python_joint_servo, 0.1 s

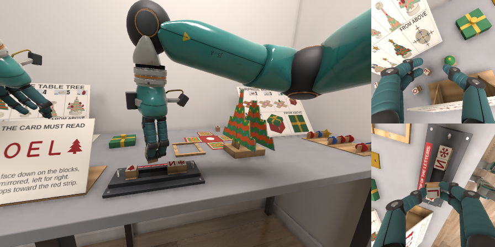R joints 94 36 -57 107 -113 100 67, 478 0 86, 20 5 -98, -93 -30 -21, 21, tips 0 -19 145, 12 19 146, -12 19 146. L joints 95 84 -64 110 -116 71 -57, 615 313 170, 59 8 -80, -29 -91 -30, 39, tips 0 29 146, 12 -28 147, -12 -28 146. Torso joints 404. Base. Camera 190 -20 206, 96 -21 -21, -21 -98 0
right.servo_j([1.635, 0.623, -1.001, 1.869, -1.966, 1.746, 1.172])
right.gripper.move(0.021)
right.move_thumb(0.000, -0.019, 0.145)
right.move_index(0.012, 0.019, 0.146)
right.move_middle(-0.012, 0.019, 0.146)
left.servo_j([1.650, 1.458, -1.116, 1.923, -2.017, 1.231, -0.998])
left.gripper.move(0.039)
left.move_thumb(0.000, 0.029, 0.146)
left.move_index(0.012, -0.028, 0.147)
left.move_middle(-0.012, -0.028, 0.146)
torso.move(0.404)
base.move(0.000, 0.000, 0.000)

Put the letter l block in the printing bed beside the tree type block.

right.servo_j([1.700, 0.568, -1.060, 1.773, -1.924, 1.735, 1.409])
right.gripper.move(0.006)
right.move_thumb(0.000, -0.011, 0.142)
right.move_index(0.012, 0.012, 0.144)
right.move_middle(-0.012, 0.012, 0.144)
left.servo_j([1.653, 1.460, -1.114, 1.924, -2.014, 1.233, -0.999])
left.move_middle(-0.012, -0.027, 0.146)
torso.move(0.403)
